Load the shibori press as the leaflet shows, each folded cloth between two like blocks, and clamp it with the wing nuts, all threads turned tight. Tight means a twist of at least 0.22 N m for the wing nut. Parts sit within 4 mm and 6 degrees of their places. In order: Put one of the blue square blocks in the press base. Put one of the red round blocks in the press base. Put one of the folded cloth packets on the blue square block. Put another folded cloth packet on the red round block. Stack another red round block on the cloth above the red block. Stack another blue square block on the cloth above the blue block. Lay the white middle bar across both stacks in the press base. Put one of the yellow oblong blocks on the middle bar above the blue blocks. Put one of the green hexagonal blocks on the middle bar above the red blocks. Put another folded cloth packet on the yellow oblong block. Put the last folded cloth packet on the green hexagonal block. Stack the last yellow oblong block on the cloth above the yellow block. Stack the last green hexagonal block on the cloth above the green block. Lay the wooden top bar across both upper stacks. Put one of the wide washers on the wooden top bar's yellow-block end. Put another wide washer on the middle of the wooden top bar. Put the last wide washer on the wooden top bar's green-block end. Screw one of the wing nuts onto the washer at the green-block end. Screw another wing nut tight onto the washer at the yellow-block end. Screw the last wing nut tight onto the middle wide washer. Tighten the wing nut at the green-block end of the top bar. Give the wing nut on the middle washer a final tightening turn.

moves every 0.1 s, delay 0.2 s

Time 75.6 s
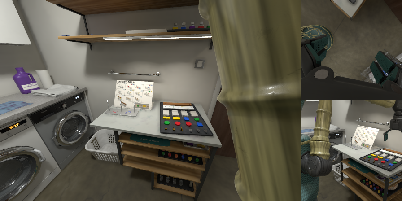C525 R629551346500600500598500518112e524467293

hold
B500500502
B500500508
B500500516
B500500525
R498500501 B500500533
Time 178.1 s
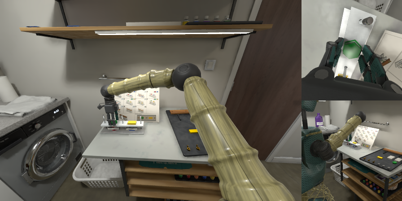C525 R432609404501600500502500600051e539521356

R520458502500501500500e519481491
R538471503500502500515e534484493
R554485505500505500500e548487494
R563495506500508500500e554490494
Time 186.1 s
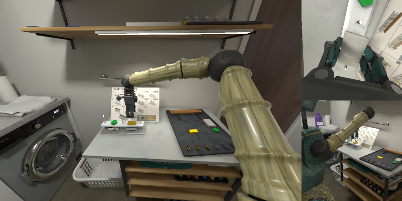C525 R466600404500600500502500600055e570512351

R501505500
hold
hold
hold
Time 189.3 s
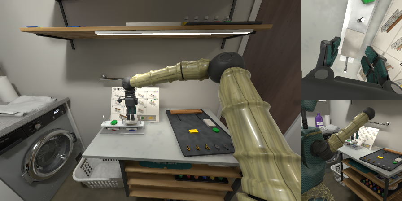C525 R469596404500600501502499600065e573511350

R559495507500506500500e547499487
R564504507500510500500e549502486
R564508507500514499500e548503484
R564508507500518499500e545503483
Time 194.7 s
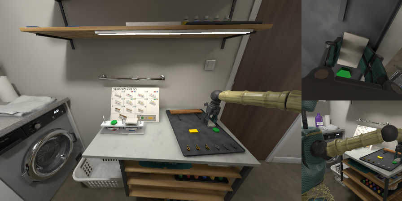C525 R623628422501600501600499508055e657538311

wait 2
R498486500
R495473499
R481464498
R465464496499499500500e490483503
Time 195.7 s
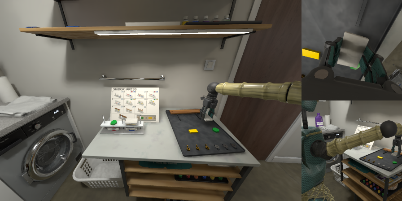C525 R606611420501600501599499511055e650528312

R437487494500487501500e476484516
R436487494500484501500e475485517
R436486493500482500500e473486518
R436487493500482501500e471487519
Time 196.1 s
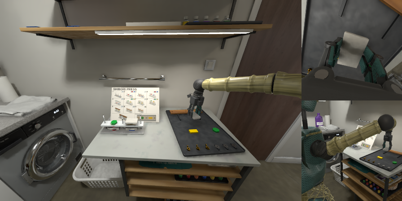C525 R579605418501600501596499529055e639520319

R436487494500481501500e470487519
R436487494500481501500e468488520
R436487494500481501500e466489520
R435486494500481501500e464491520
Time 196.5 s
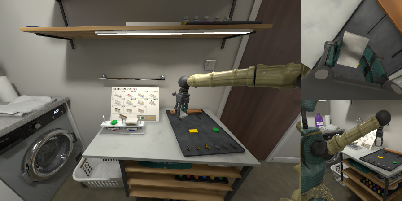C525 R551599415501600501584499554055e626514328

R436487494500481501500e462491519
R436488494500482500500e461493519
R435489494500482500500e459495520
R435490494500481501500e458496519
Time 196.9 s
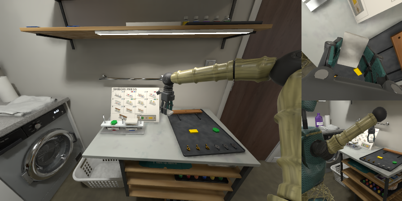C525 R524594413501600501565499576055e609509336

R436491495500481501500e457497517
R436491494500481501500e456499517
R436493494500482501500e455501516
R435494494501482501500e453502515
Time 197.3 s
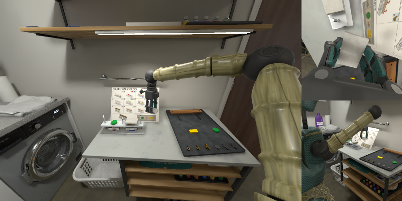C525 R496590410501600500542500591055e590508344

R436495494501483500500e451503514
R436495494500485500500e449504512
R436497494500488501500e448506510
R436500494500491501500e447508508
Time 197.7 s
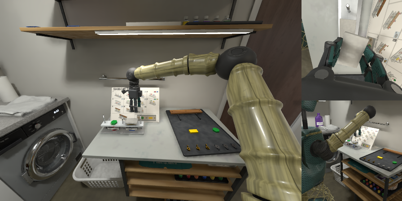C525 R468587407501600500516499599055e568509350

R438505495501493501500e447509507
R443512495501496500500e450512506
R460525496501498500500
R478536498
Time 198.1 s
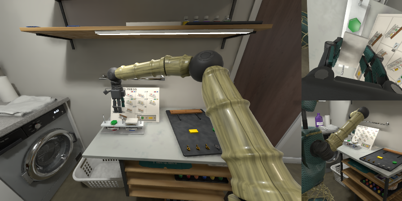C525 R440588405500600500503500600055e544514353

R493535501
R500528501
R501515500
hold
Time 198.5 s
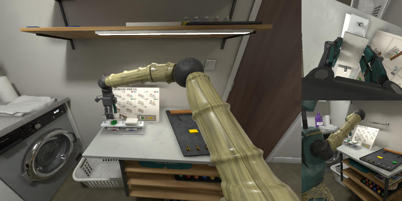C525 R431602404500600501502499600055e538519355

hold
hold
R500500500
hold
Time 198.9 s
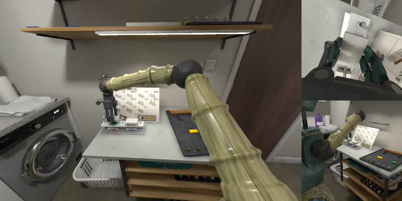C525 R432604404500600501502499600055e538519355

R501501499
Re503504502
hold
hold
hold
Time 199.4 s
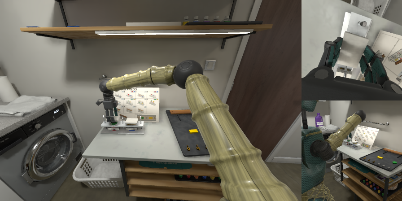C525 R432604404500600501502499600055e539520356

R500506501
R500513501499500500500
R500514501
R500509500
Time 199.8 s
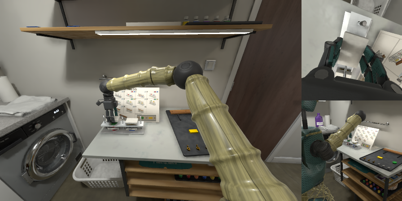C525 R432607404500600500502500600055e539521357

R500504499
hold
hold
R500500500500500500510
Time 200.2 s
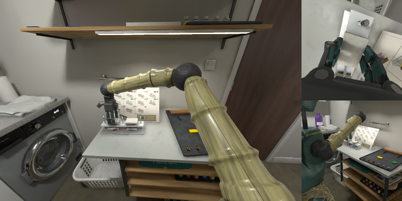C525 R432610404500600500502500600055e538522357

hold
hold
hold
hold
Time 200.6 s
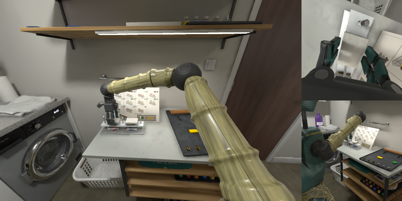C525 R432610404500600500502500600065e538522357

hold
R500487500
R500473500
R502461500e504486493
R507458499e509485493
R524464499e523482492
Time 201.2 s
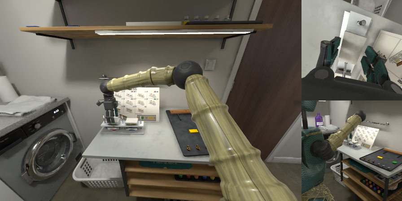C525 R432602404500600500502500600065e539518355

R541473498500500500474e539483493
R555485497500499500500e551487493
R561494497e557491493
R563499497e559495492
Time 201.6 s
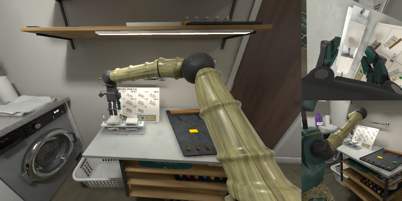C525 R445588404500600501502499600061e555511352

R565501497500499499500e559497491
R565503497500498499500e558500489
R564504496499498499500e557502487
R564506496e555505485
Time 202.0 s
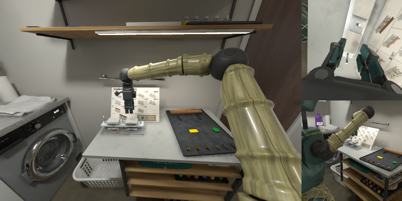C525 R472588403500600501500499600039e581510348

R564507497499498499500e555507483
R564508497e554510482
R563509497500498499500e553512481
R563511496e552514479
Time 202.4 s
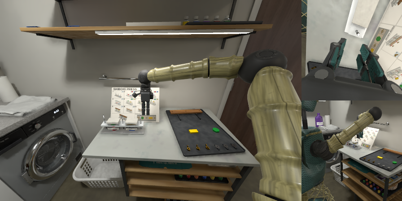C525 R500590401500600501497499600039e605512340

R564512497500499499500e551516477
R563513497500498499500e549519477
R563515497e547521476
R562516497500499499500e545523474
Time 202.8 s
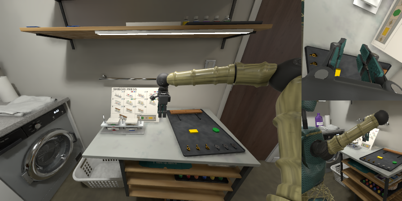C525 R527595400500600501495499600039e628520331

R562516497500498499500e543525473
R561518496e540527473
R560519497e539528472
R557521497e535529473
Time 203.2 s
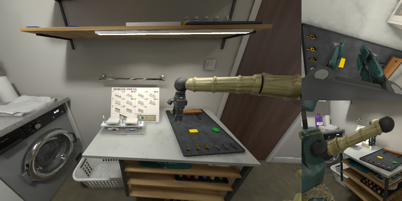C525 R554602399500600501493499600039e647531319

R551523498500499499500
R536523498
R520519499
R508511500
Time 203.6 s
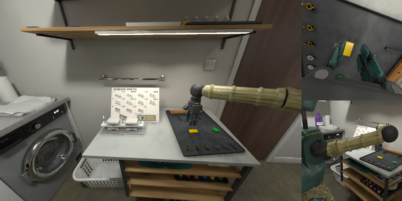C525 R577611397500600501492499600039e659542309

hold
hold
hold
hold
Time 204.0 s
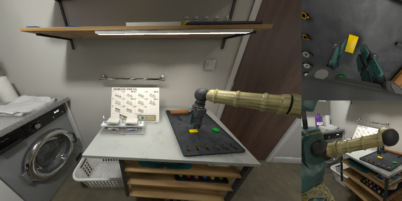C525 R581616397501600501492499600040e661544308

hold
R499499499
hold
R499499500
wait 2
R499510499
R499520499500500501500
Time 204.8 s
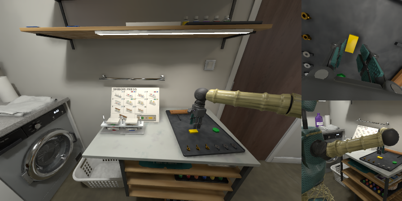C525 R581615397501600501492499600039e660544308

R500524500
R500522500e501509503
R499517499500499500500e501508503
R499512499
